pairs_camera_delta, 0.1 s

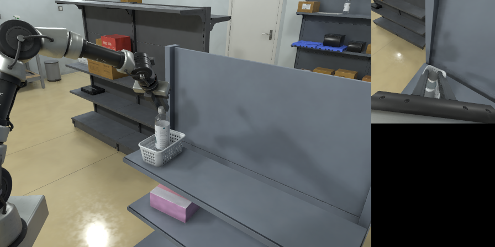R -96 -66 1191, 19 43 88, 95 14 -27, 30. Camera 674, 1 -91 -42

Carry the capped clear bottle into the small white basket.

grip=-10
